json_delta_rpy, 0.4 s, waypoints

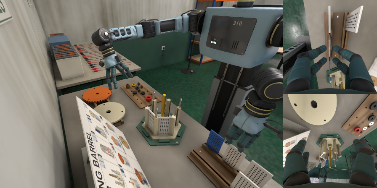R 566 -204 208, -20 36 -91, -87 -49 0, 112, tips 19 -66 131, 19 66 131, -19 66 131, -19 -66 131. L 369 291 145, 0 0 -100, 100 -1 0, 15, tips 19 15 131, 19 -16 131, -19 -15 132, -19 15 131. Base. Camera 801 396 538, -42 -73 -54, -86 51 -1

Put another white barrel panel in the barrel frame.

{"right": {"position": {"x": 0.1, "y": 0.1, "z": -0.1}, "thumb": {"thumb_x": 0.0, "thumb_y": 0.1, "thumb_z": 0.0}, "index": {"index_x": 0.0, "index_y": -0.1, "index_z": 0.1}, "middle": {"middle_x": 0.0, "middle_y": -0.6, "middle_z": 0.2}, "ring": {"ring_x": 0.0, "ring_y": 0.5, "ring_z": 0.2}}, "left": {"position": {"x": -0.8, "y": -0.7, "z": -38.6}, "rotation": {"roll": 0.4, "pitch": -0.1, "yaw": 0.6}, "thumb": {"thumb_x": 0.0, "thumb_y": 0.7, "thumb_z": 0.0}, "index": {"index_x": 0.0, "index_y": -0.1, "index_z": 0.1}, "middle": {"middle_x": 0.0, "middle_y": 0.1, "middle_z": 0.0}, "ring": {"ring_x": 0.0, "ring_y": -0.2, "ring_z": 0.0}}}
